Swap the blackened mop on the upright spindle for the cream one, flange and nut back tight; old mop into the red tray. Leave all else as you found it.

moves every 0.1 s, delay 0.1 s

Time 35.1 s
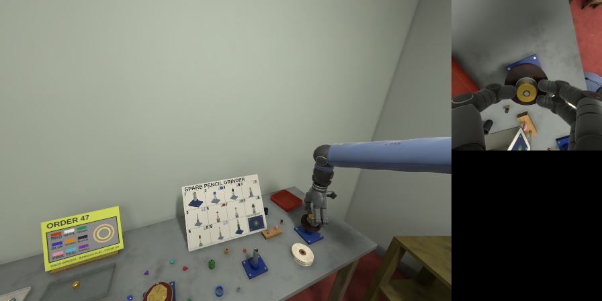C520 R610651407500600501485501401037t500470659i515529660m485529660e656526314

R499499499499549500500e503515502
R499499499500548499500
R498498499500548499500
R498498499500549500500
R499499499500549500500e503513501
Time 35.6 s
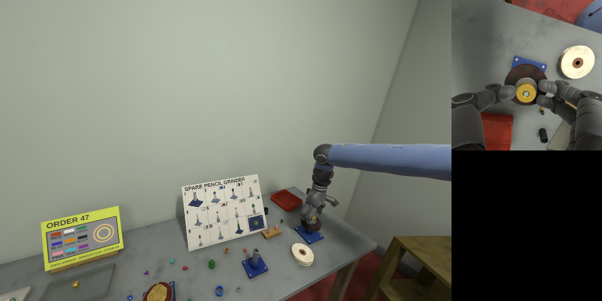C520 R610650407500600500412500452037t500470659i515529660m485529660e659534314

R500499499500549500500
R498499500500549500500
R498499499500549500500
R498498500500549499500e501512502
R499499499500549500500
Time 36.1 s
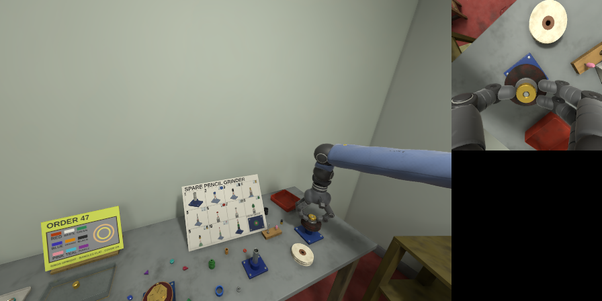C520 R610651407500600501409500540037t500470659i515529660m485529660e661541314

R499498499500549500500e501510501
R499499499500549500500
R498499499500548500500
R499499499500547500500e500505501
R500498499500544500500t500504500i500497500m500497500
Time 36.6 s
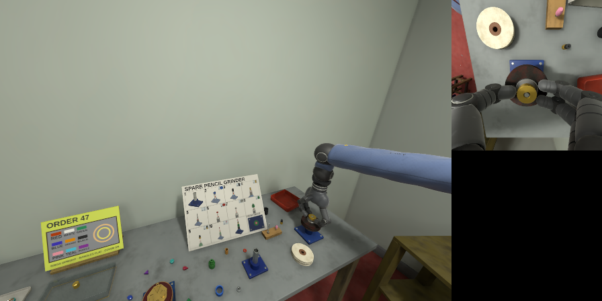C520 R610651407500600500476500597037t500470659i515529660m485529660e662547314

R498497500500538500500t500506500i500495500m500495500e497494502
R499499499500530500500i500495500m500495500e494483503
R499498500500517500500i500495500m500495500
R499498499500506500500t500498500i500495500m500495500
Ri500495500m500499500
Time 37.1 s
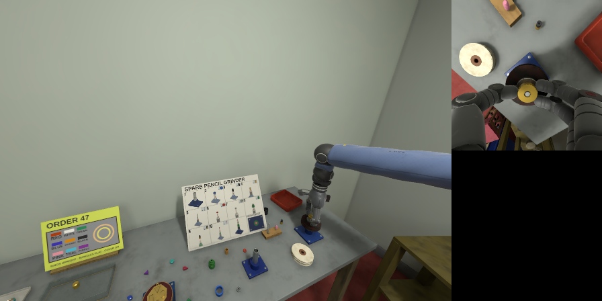C520 R611651407500600500537500593027t500474659i515524660m485524660e661542314

Rt500501499i500499500m500499500
R498499499500499500500t500506497i500496498m500496498
R498498499500490500500t500511495i500493496m500492496e496491502
R498498499500478500500t500508496i500494497m500493497
R498497500501466499500t500508497i500493497m500493497e495488502
